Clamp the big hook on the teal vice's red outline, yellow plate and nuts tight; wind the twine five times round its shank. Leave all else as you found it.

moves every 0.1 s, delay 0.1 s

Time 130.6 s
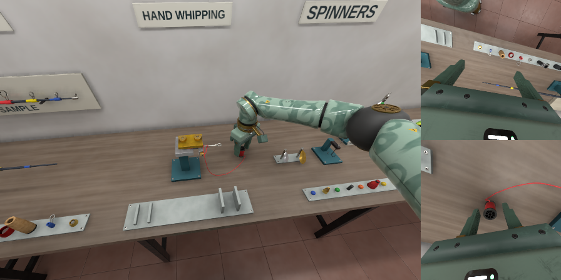C545 R530621359500600500424500435042e581548310 L381560286500600499401500487110e360529222 E492545

R501502500500500500490
R501502500500499500490
R500498500500499500490
R496477502500500500500
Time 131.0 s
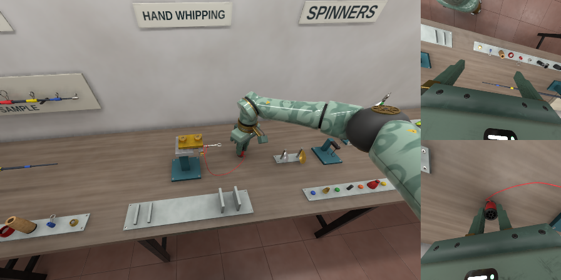C545 R530621359500600500424500435026e581549310 L381560286500600499401500487110e360529222 E492545

R490454503500497500500
R482451501500481500500
R476462500500463500500
R472473500500453500500
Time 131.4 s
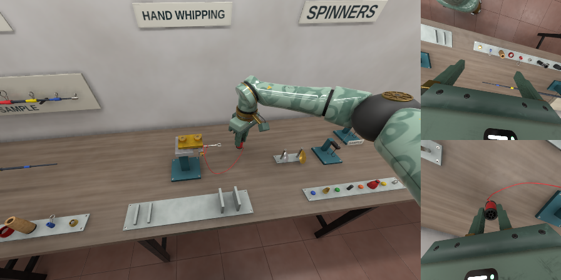C545 R525605360499600500438500422026e577538312 L381560286500600499401500487110e360529222 E492545

R470479498500451500500
R468480497500450500500
R468478497501450500500
R470474494502451500500
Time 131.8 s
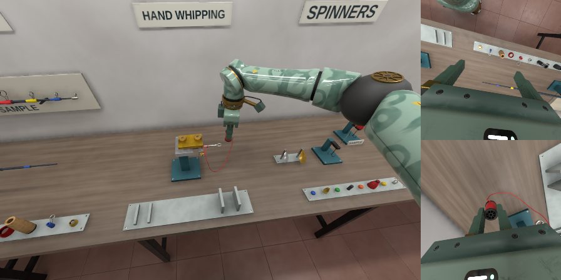C545 R512596359500600500505500400026e567532314 L381560286500600499401499487110e360529222 E492545

R472468490503450501500
R475461486505450502500
R478456482507450502500
R486453481509451501500
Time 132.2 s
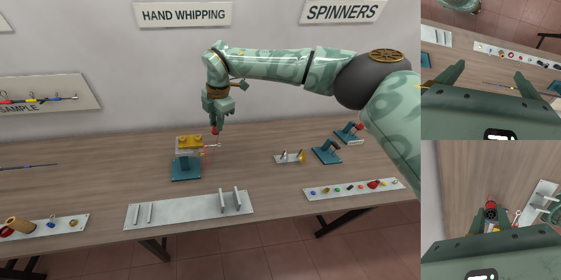C545 R501584356498600504563504423026e563524314 L381560286500600499401500487110e360529222 E492545

R494452481511452500500
R503452481513452500500
R510453481514453499500
R513452481515453499500
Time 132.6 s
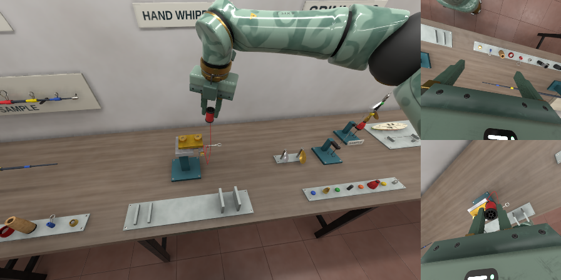C545 R498564348490598517598512485026e570512310 L381560286500600499401500487110e360529222 E492545

R513450482516454499500
R512446482519460497500
R509442482522466497500
R504439483523468497500
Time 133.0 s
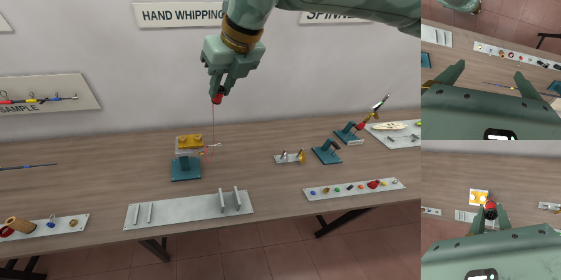C545 R503543340478592531586504551026e584502302 L381560286500600499401500487110e359529221 E492545

R498438485523469497500
R489443490521475498500
R481450496518482499500
R479462500513488499500
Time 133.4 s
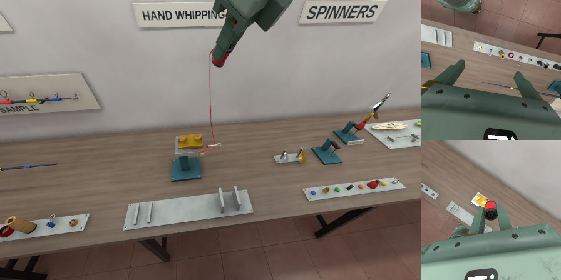C545 R501515334463579549554476580026e589492293 L381560286500600499401500487110e359529222 E492545

R482475501509493499500
R490487500505496500500
R497495500
hold
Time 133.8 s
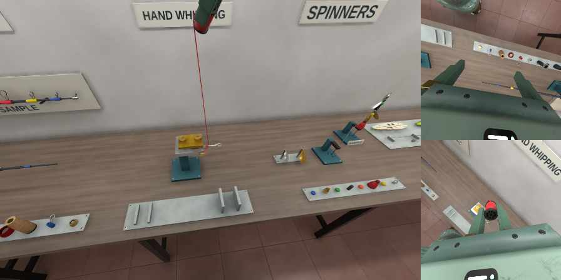C545 R495506334459574554546466582026e586489293 L381560286500600499401500487110e360529222 E492545

hold
hold
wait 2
R501498499
R500496499
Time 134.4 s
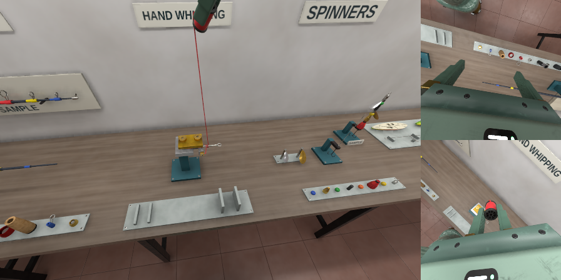C545 R495506334459574554546466582026e586489293 L381560286500600499401500487110e359529222 E492545

R500494499
R500493499
R500493499
R500493500
